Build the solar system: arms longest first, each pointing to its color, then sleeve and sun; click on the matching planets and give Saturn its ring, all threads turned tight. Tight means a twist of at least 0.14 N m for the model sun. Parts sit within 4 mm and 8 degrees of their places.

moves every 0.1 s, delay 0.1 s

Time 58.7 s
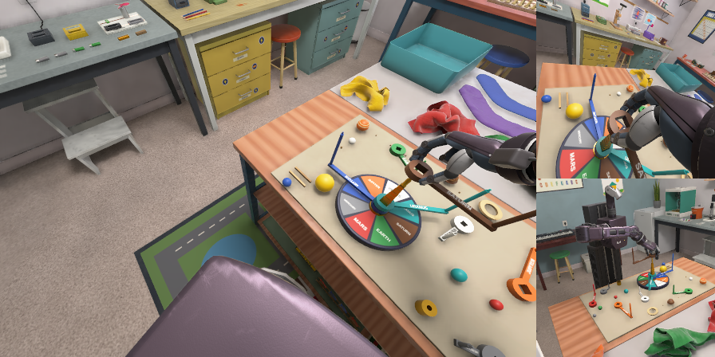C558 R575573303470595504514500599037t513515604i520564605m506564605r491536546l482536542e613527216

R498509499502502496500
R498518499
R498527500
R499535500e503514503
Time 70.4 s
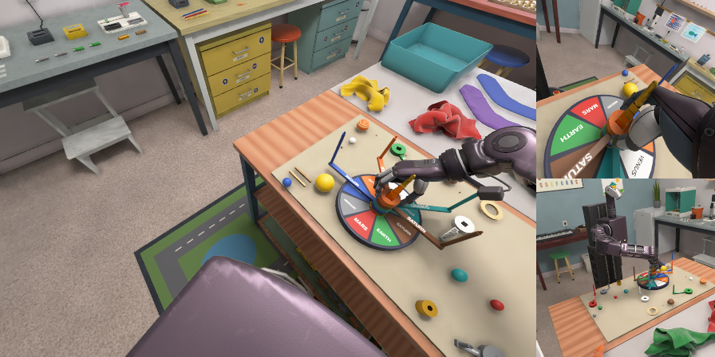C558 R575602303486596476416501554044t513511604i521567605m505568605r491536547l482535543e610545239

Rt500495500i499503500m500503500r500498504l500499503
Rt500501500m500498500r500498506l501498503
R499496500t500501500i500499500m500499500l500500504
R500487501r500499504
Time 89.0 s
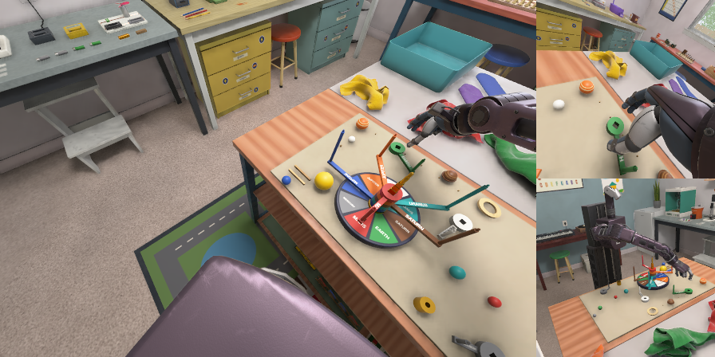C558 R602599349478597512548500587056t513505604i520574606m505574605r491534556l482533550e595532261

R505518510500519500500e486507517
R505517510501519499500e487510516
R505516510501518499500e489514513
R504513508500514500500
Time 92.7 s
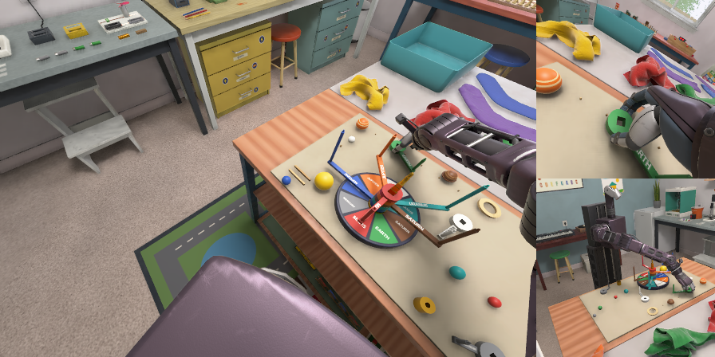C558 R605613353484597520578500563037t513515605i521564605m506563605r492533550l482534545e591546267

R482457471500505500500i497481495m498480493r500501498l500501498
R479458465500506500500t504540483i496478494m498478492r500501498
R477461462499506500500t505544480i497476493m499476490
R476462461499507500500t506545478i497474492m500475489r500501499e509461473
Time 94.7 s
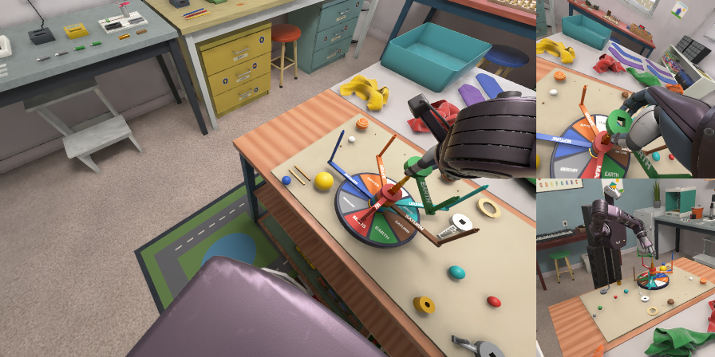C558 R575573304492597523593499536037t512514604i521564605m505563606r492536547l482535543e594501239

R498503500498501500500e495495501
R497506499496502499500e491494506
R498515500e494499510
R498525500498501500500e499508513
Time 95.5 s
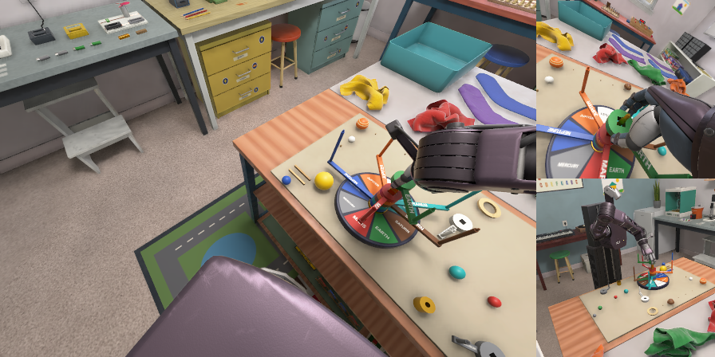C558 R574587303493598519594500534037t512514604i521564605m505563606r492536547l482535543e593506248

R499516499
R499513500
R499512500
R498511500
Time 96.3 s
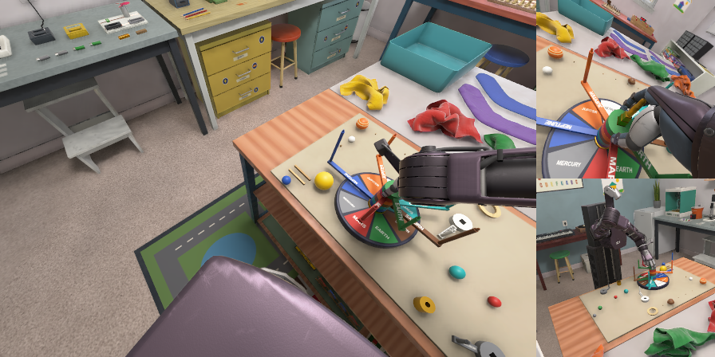C558 R574594303493598519594500534037t512515604i520564605m504563605r492536547l482535543e594511251

Rt507545479i497474492m500476490
Rt503525493i499486497m501487496
Rt499500500i501500500m500500501
Rt500498500i500502500m500502500
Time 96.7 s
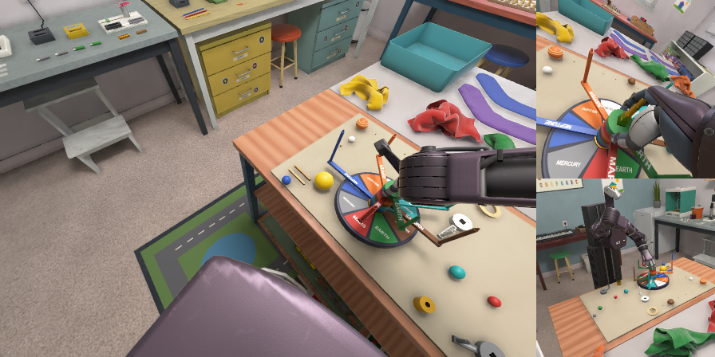C558 R574594303493598519594500534038t512514604i521565605m505564606r492536547l482535543e594511251

Rt500496500i500504500m499504500
Rt500489499i499510500m500509499r500500501l500500501
Rt500491500i499510500m500510499r500500503l501498502
Rt500496500i499504500m501504500r500499503l500498504
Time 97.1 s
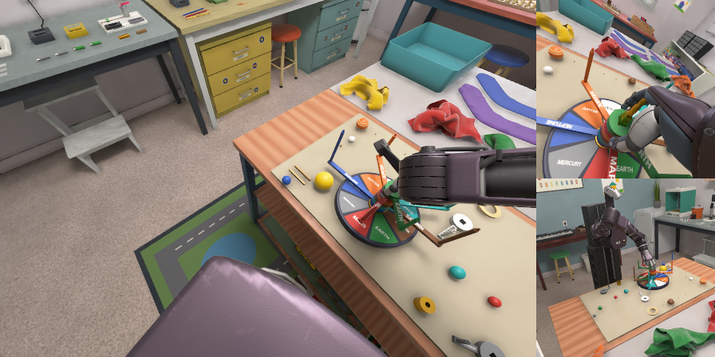C558 R574595303493598519594500535056t512505604i520574605m504572605r492536548l482534544e594511251

Rt501501500i500498500m501500500r500498506l500499503
R500496500t501501500i500498500m501500500l500500502
R500488499500499500500r500500503l500500501
R502484498500495500500m500501500r500500502l500500501
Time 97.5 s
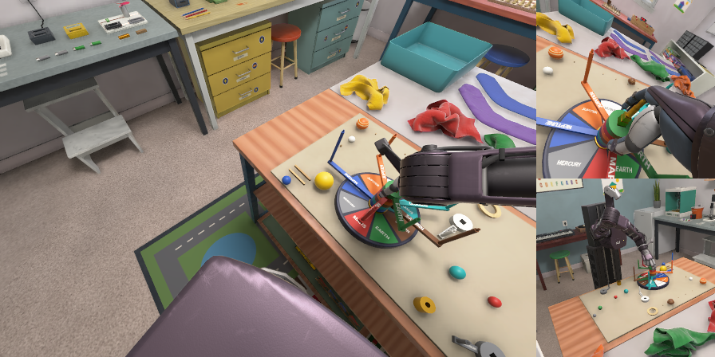C558 R574592303493598519594500535056t513505604i520573605m505574605r492534554l482533547e594510250

R506485496500490500500l500500501
R512488494500485500500l501500501
R516490493500482500500r500499501l501500501e525507457
R518491494501480500500l500500501e530519452
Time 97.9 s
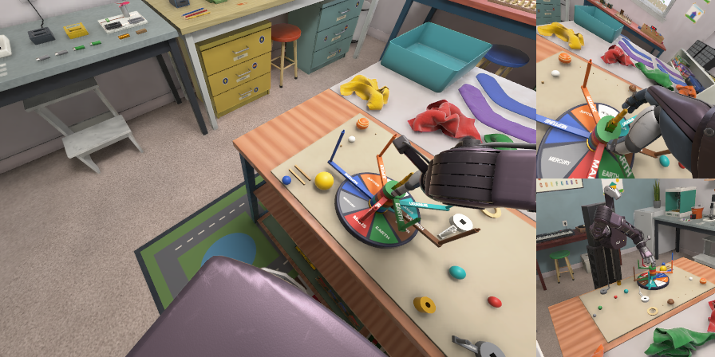C558 R579587301490598517586500552056t513505604i520573605m505574605r492534555l482533548e601509238

R520494495501479500500l500500502e528525452
R523494497501479500500e523526453
R525495498500480500500e518526456
R526496498500480500500e513525461
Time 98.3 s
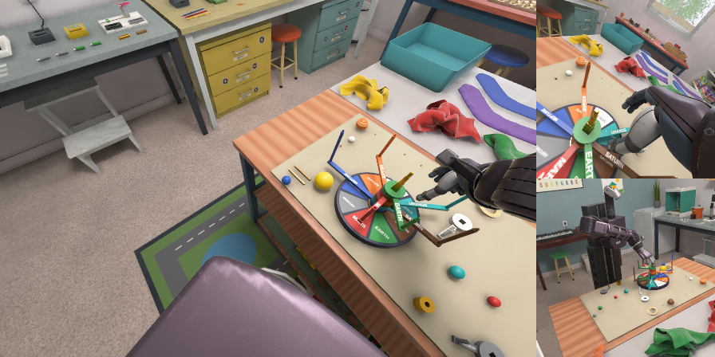C558 R588584300484598515567500574056t513505604i520573605m505574605r492534556l482533550e610520220

R526497499500479500500e508518468
R527498500500479500500
R526498501500479500500e503511483
R525500501500479500500e503513487
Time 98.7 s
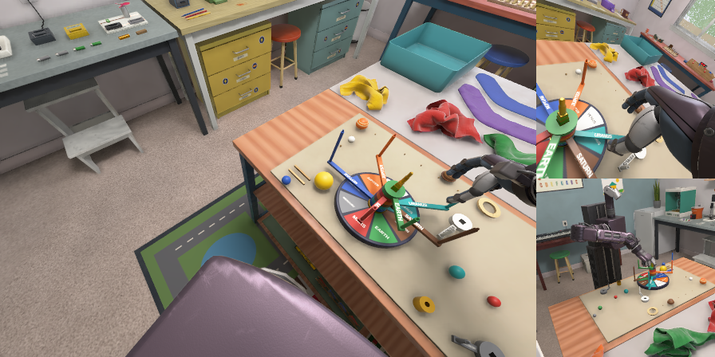C558 R599583299480598509544501590056t513505604i520573605m505574605r492534556l482533550e613526210

R524502501500479500500
R523503501501479499500
R521505501501479499500
R519508500501479500500
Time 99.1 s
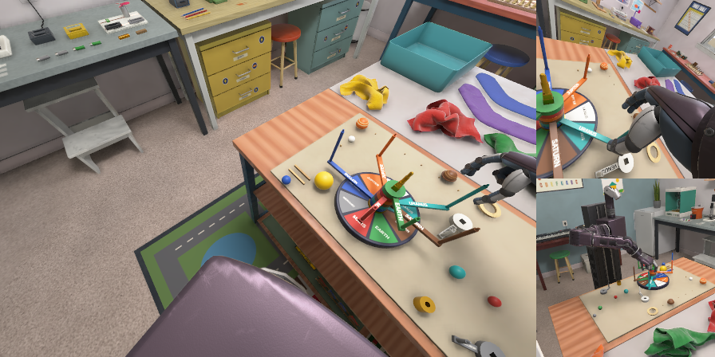C558 R608583300478598504517500599056t513505604i520573605m505574605r492534556l482533550e614531209

R518511500500479500500
R517514500500479500500
R516517499500479499500
R515520498500479499500
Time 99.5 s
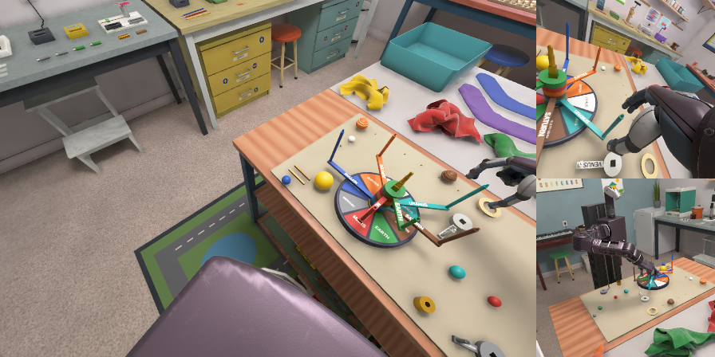C558 R616589299477597497488500599056t513505604i520573605m505574605r492534556l482533550e615539214

R514523497500479499500
R512525497500479500500
R511527496500480500500
R511527495500480500500
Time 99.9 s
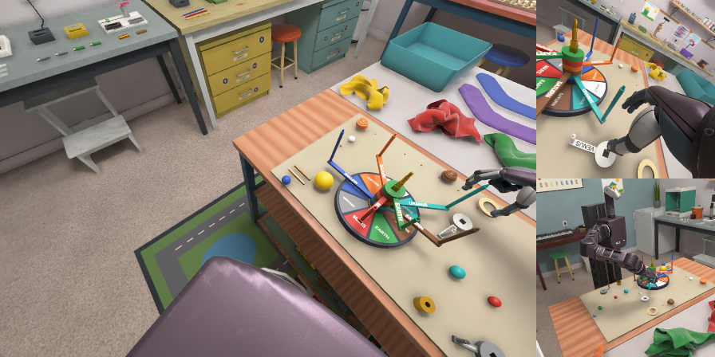C558 R622598298479597491460500592056t513505604i520573605m505574605r492534556l482533550e614547223

R510527493500480499500e495514527
R507524493500482499500e494508525
R505518493500486499500
R502511495500491499500
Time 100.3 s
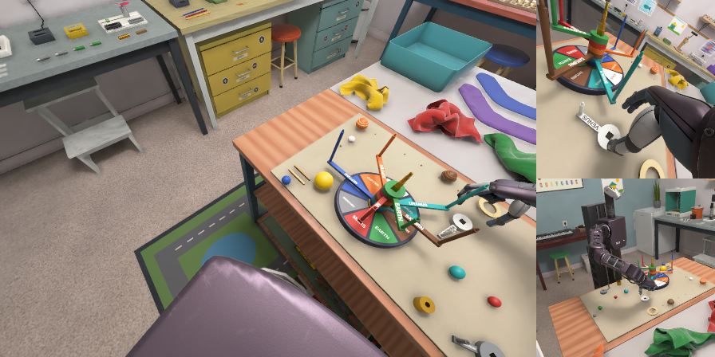C558 R625608295482597486439500579056t513505604i520573605m505574605r492534556l482533550e612552232

R500505497
R499501499500499500500
hold
hold
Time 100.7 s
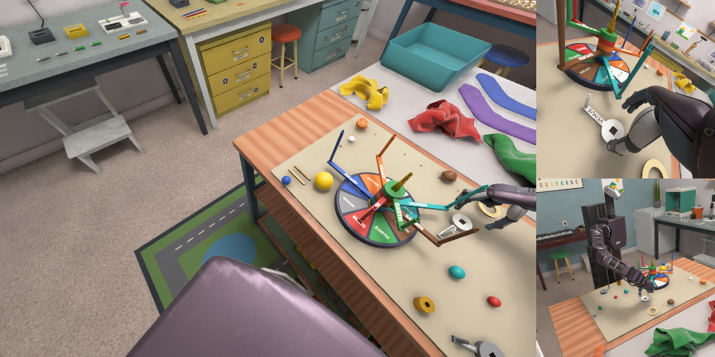C558 R626609294482597486436499577056t513505604i520573605m505574605r492534556l482533550e611553233

R499506499500502499500
R500511498500504499500
R500518498500505499500
R500520499500504499500t500506500i500495500m500495500
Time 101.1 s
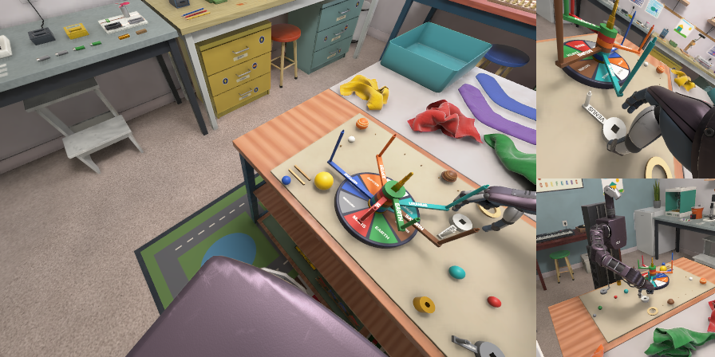C558 R626613294482598487439500580056t513505604i520573605m505574605r492534556l482533550e612555232

R499519499
R499514500t500506500i500495500m500495500
R499508500t500505500i500495500m500495500
Rt500504500i500495500m500495500
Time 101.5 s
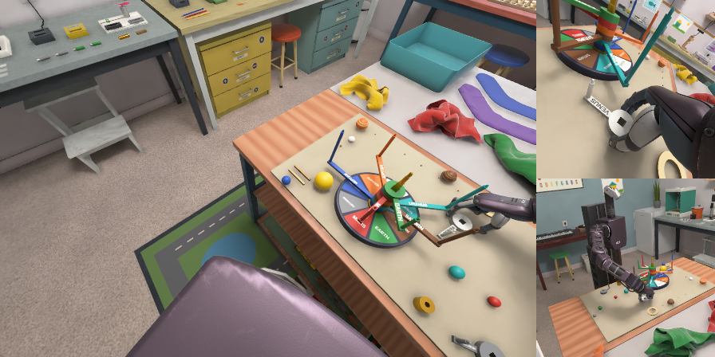C558 R626618294482598487441500581044t513511604i520567605m506568605r492534556l482533550e611558233

Rt500504500i500495500m500495500
R499503499499500500500t500499500i500500499m500495500
Ri500501500m500495500
hold
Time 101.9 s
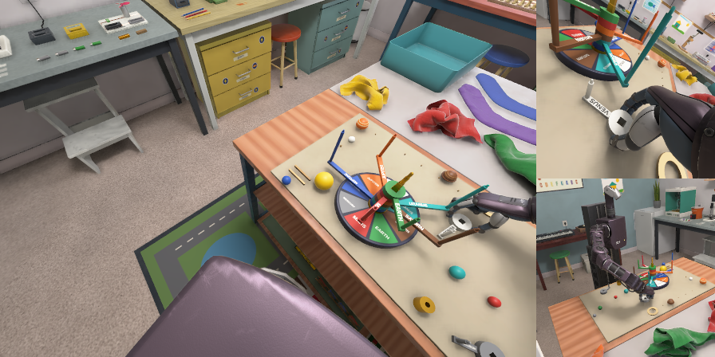C558 R626618294482598487441500581043t513511604i520566605m506567605r492534556l482533550e611558233

Rm500495500
Rt501518497i499491499m499492498r500500499l500500499
Rt503535490i498482496m499483495r500500497l500500498
R500502498t505545480i498475493m499477491l501500498
Rl501500498
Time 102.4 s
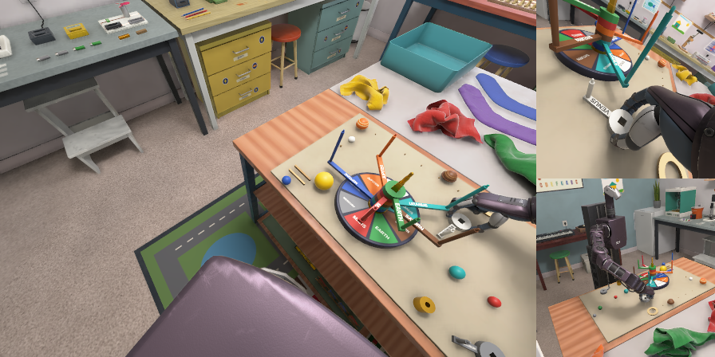C558 R626619294482598487441500581037t513515604i520565605m505565605r492534554l482533549e611558233

Rt505544479i498473492m499475491r500500498l501500498
Ri497473492r500500498l500500498
R499496499r500500498l500500498
R499486499
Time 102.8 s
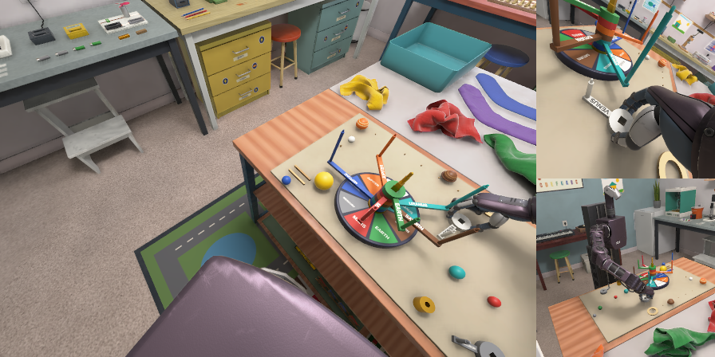C558 R626618294482597487441500581036t512516604i522565605m505565605r492533551l483533546e611558232

R499471499500502500500t506542481i496476493m499477492r500500498l500500498
R498456499500504500500t505535487i496480495m499481494r500500498e507471485
R497447500500508500500t505533488i497481495m500483494r500500498l500501498
R496444500500513500500r500501498
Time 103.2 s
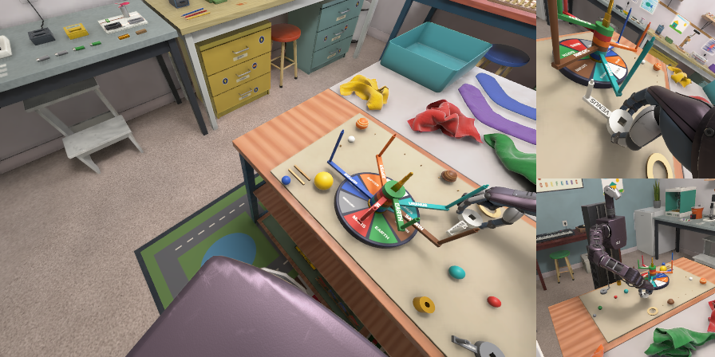C558 R626605293482598487444500583037t513515605i520565605m504564605r492533549l482533544e613548227

R494447500500516500500
R493453500500518500500t503538485i498479495m499481494l500501499
R491461502500519500500t504542481i497477493m499479492r499501499
R489468503500520500500t505545478i497474492m499477491e499478479
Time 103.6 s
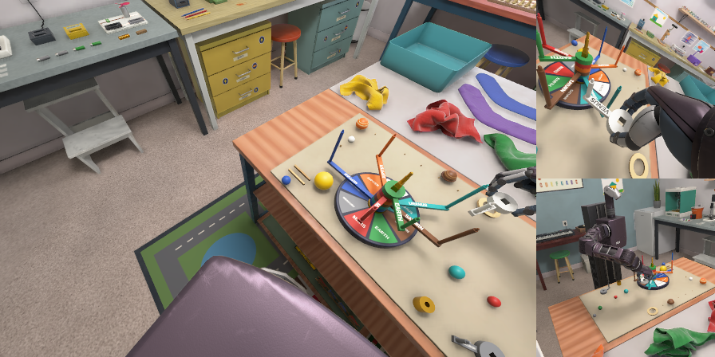C558 R624585294480598492464501593037t513515604i521564605m505564605r492534548l482534543e614538216

R486474505500520500500t505545478r499501500
R483479506501520501500r500501500
R481484508501519501500
R479488509500519500500
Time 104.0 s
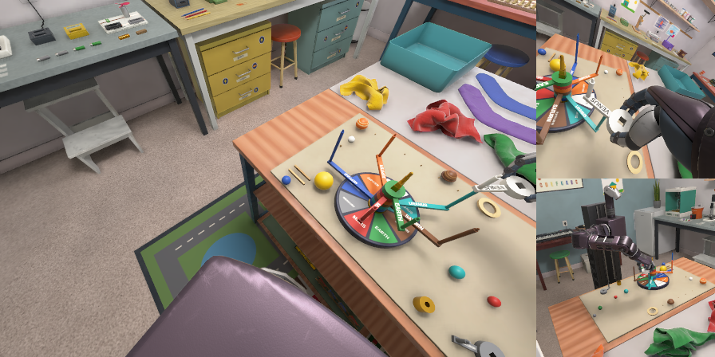C558 R618575296478598498491500600036t513515604i521564605m505564605r491535547l482535543e614532210

R478491510500520500500
R478494511500520500500e495480497
R477495511500520501500e495480502
R477496511500520500500e494479506
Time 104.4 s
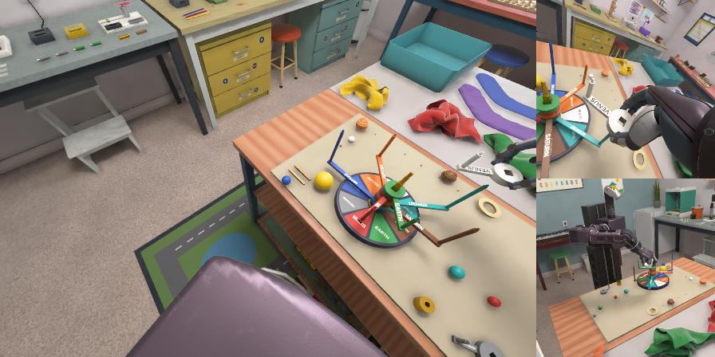C558 R610571300479598504518500598036t513515604i521564605m505564605r492536547l482535543e612525209

R478496511500520500500
R479497510500520500500
R479498510500520500500e495487513
R479499510500520500500e496491516
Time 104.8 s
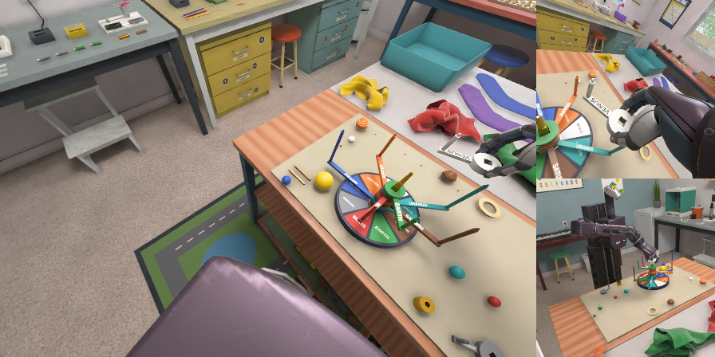C558 R602570305481598510544500590036t513515604i521564605m505564605r492536547l482535543e610518214

R479500510500520501500
R480501510501520500500
R480501510501520500500
R479502511500520500500
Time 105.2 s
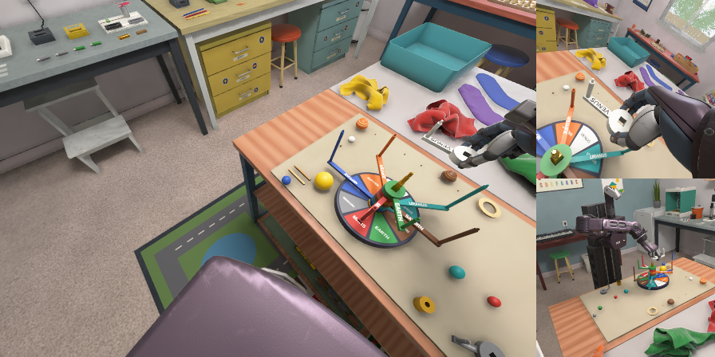C558 R594570309484598515567499574036t513515604i521564605m505564605r492536547l482535543e607514223

R480503511500519500500
R480504510500519500500e483484531
R482504509501518500500e481483528
R485503507500514500500t503542481i497475493m500478492r500501499
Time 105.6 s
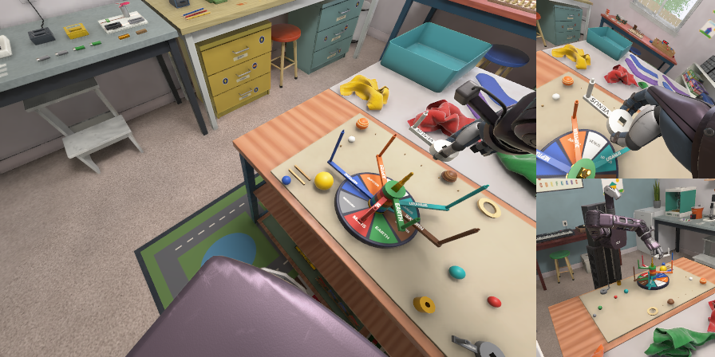C558 R587571313489598519584499554036t513515604i521564605m505564605r492536547l482535543e601509235

R490502504500509500500t502535487i497480495m501482495l500501500
Rt502533488i497481495m500483495
hold
hold
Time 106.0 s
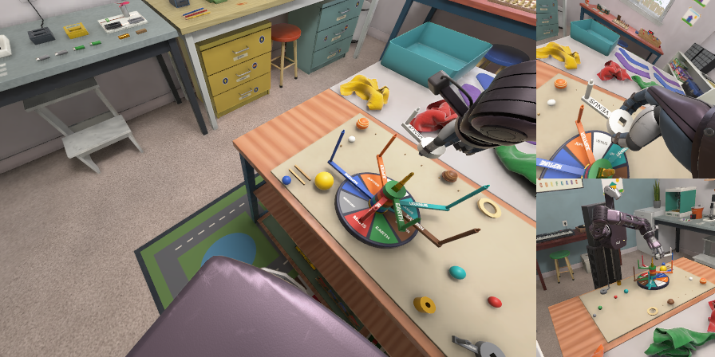C558 R584571314491598520590499544037t511515604i520564605m506565605r492536546l482536543e599507239

B499502496
B497507484
B494514466
B491520449
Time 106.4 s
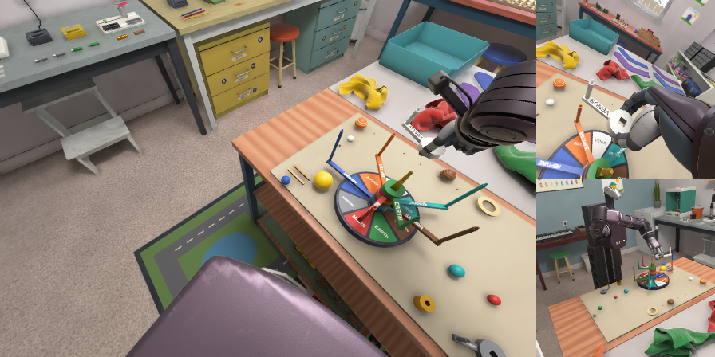C558 R584571315491598520590500544037t511515604i520564605m505565605r492536546l482536543e597507238

Rt505534488 B489525438
B489528433
B489528432
B489526436
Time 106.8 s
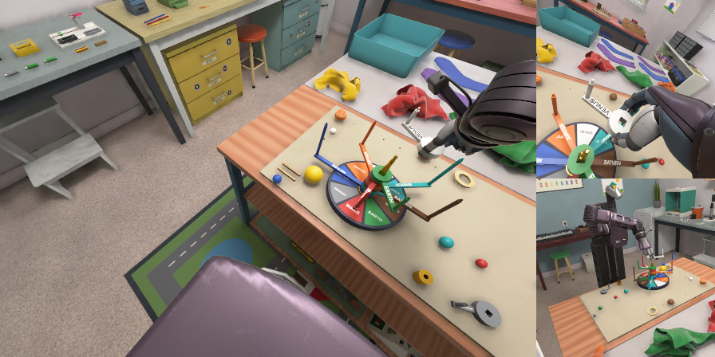C558 R584571315491598520590499545037t512515604i520564605m505564605r492536546l482536543e598507237

B491521447
B493516462
B496508479
hold
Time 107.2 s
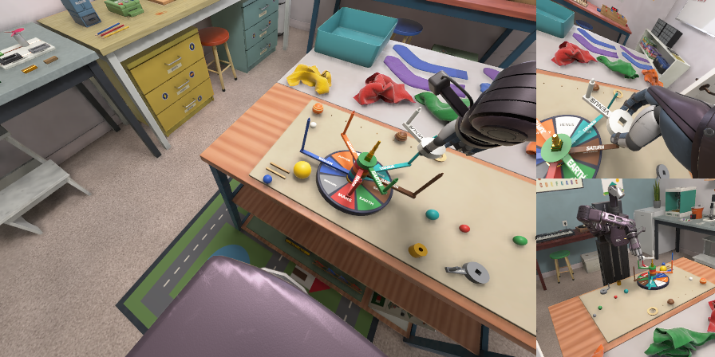C558 R584571314491598520590499545037t512515604i520564605m505564605r492536546l482536543e599507239

hold
hold
hold
hold
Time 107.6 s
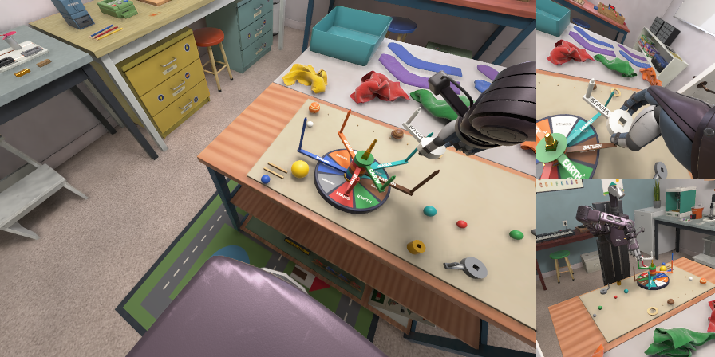C558 R584571314491598520590499545037t512515604i520564605m505564605r492536546l482536543e598507239

hold
hold
R495501502500504500500
R491501504500509500500e486490514
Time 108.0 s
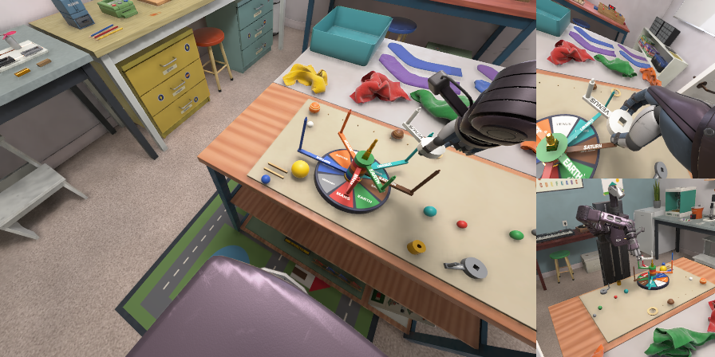C558 R584571315491598520590499544037t512515604i520564605m505564605r492536546l482536543e598507240

R486502507500514500500e476483522
R483502508500518500500e469480526
R481502508500520500500e462480529
R481502508500521499500t505536487i497479495m500482494e459482528
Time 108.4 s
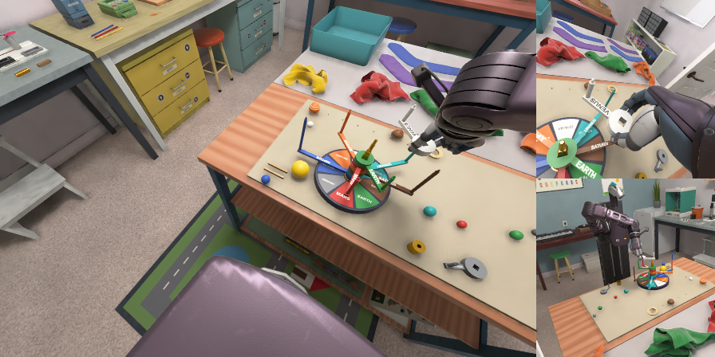C558 R579572317495597522597500525037t512515604i520564605m505564605r492536546l482536543e587500250

R481502509500521499500t505540483i497477493m500480492e462489527
R481502509500520500500t506544480i497475492m499478491e464493525
R481503509500520500500t506545478i498474492m499477491e464495523
R481502510500520500500
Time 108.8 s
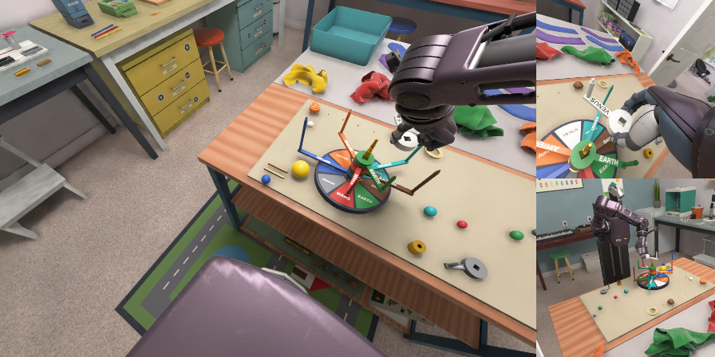C558 R572572321501597522600499496037t513515604i518564605m505564605r492536546l482536543e572497261

R481502510500521500500t505545478
R482502509500520500500e472506519
R485502507500516500500e470502515
R488501505500512500500e473499509
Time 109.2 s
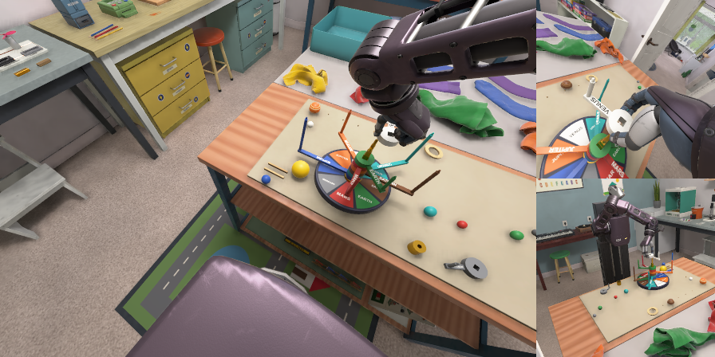C558 R565573325508598521595499468037t514515604i520564605m506564605r492536546l482536543e560499269

Rt503543481i498476493m499479493e485499504
R498501500500502500500t502536487i498480495m499483495
Rt501534488i498481495m499484495
hold
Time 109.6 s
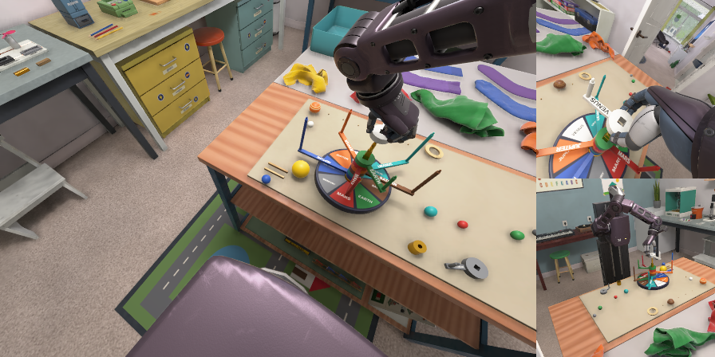C558 R563573326509598520592500461037t513515604i520564605m506564605r492536546l482536543e556499270

Rt503534488
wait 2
R500501499
hold
R500501500
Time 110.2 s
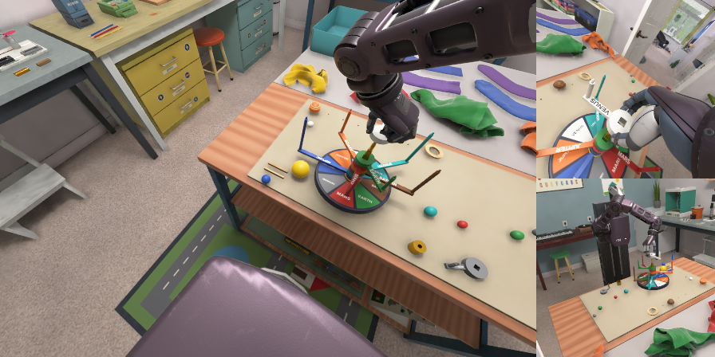C558 R563573325509598520592499461037t512515604i520564605m505564605r492536546l482536543e557499270

hold
hold
hold
R498504499499503501500
R497509500498504502500e495504505
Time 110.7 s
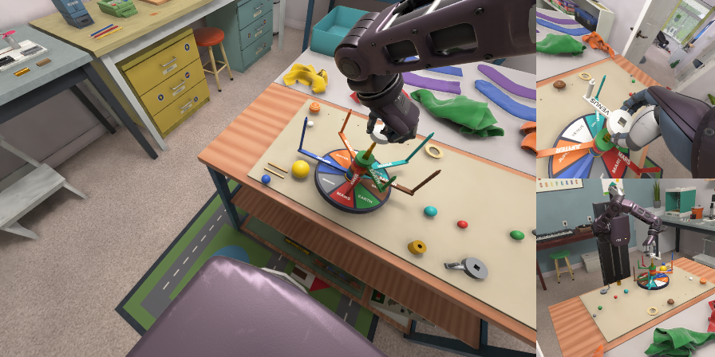C558 R563573326509598520592500461037t512515604i520564605m505564605r492536546l482536543e557500270

R497520500498503501500e499510509
R498529500e505516510
R499530500e509518509
R500526500e508516507
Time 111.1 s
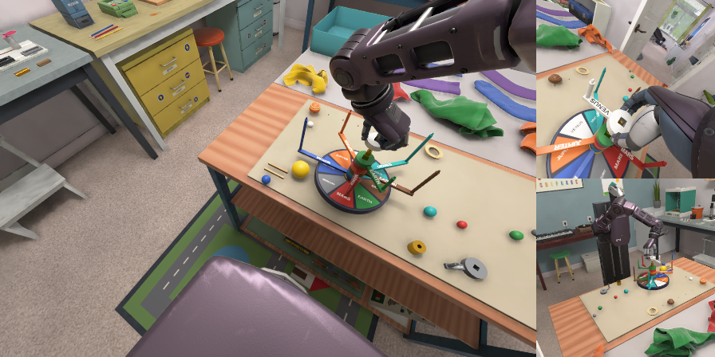C558 R563582326508598517590500457037t512515604i520564605m505564605r492536546l482536543e558506275

R500518499e506512505
R499514499e505509503
R499512499
R499512499t505536487i498480495m500482494
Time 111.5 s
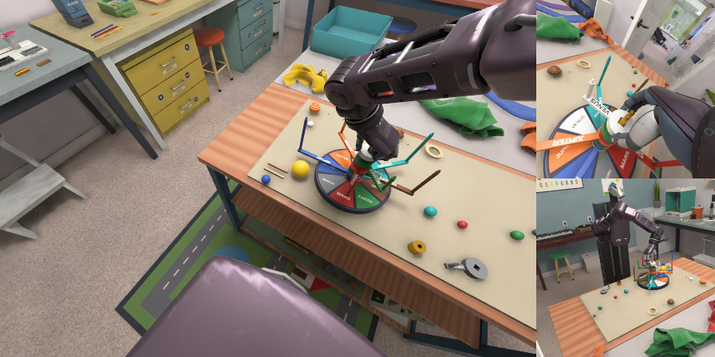C558 R563588326508598518590500457037t512515604i520564605m505564605r492536546l482536543e560511277

R499508499t504534488i498481495m500483494
hold
hold
Rt502527493i498486497m500488497
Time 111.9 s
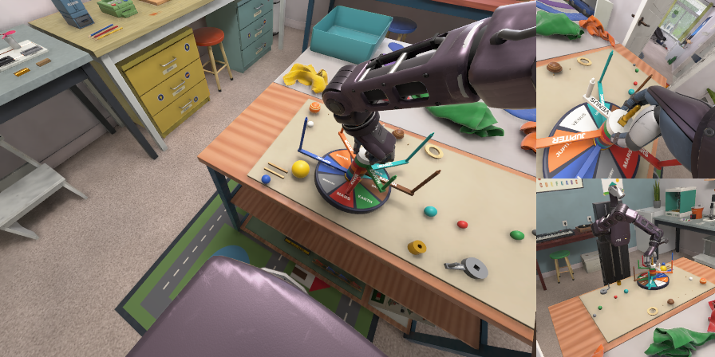C558 R563591326508598518590500457038t513514604i520564605m506564605r492536546l482536543e560512277

Rt501509498i499495499m500496499
Rt500499500i500501500m500501500
Rt500497500i500503500m500503500
Rt500496500i500505500m500505500
Rt500491500i500510500m500510500r500499503l500499503
Rt500493500i500506500m500506500l501498504
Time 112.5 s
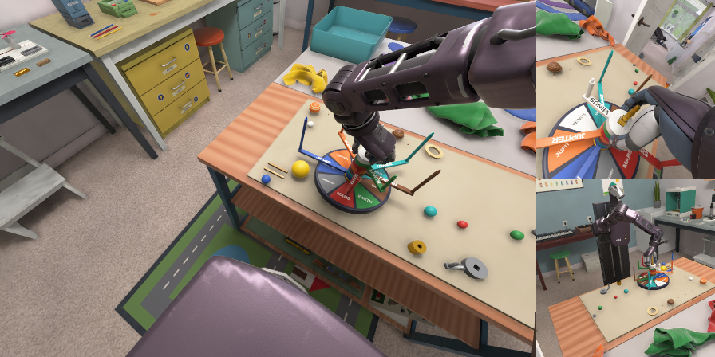C558 R563591326508598518590500457046t513510604i520569605m506568605r492536547l482536543e560512277

Rt500497500i500501500m499502500r500498506l500499503
R500500500t500499500i500499500m499500500r500499503l500499504
R500492499r500498503l500499503
R501484496500499500500i500501500r500499503
